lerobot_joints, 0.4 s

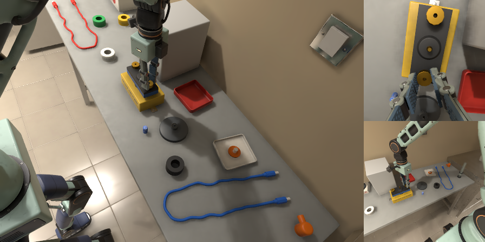R joints 12 34 38 103 -26 53 -74, 493 145 115, 0 0 -100, 93 37 0, 25. Torso joints 375. Base. Camera 219 -313 675, 41 40 -82, 82 -56 14
{"j1.pos": 11.7, "j2.pos": 33.6, "j3.pos": 38.4, "j4.pos": 103.0, "j5.pos": -25.9, "j6.pos": 52.6, "j7.pos": -73.7, "grip.pos": 18, "t1.pos": 374.8, "forward.pos": 0.0, "left.pos": 0.0, "turn_left.pos": 0.0}

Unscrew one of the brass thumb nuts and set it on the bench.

{"j1.pos": 15.6, "j2.pos": 34.9, "j3.pos": 44.1, "j4.pos": 103.1, "j5.pos": -29.8, "j6.pos": 54.2, "j7.pos": -95.3, "grip.pos": 12, "t1.pos": 374.9, "forward.pos": 0.0, "left.pos": -0.2, "turn_left.pos": 0.0}
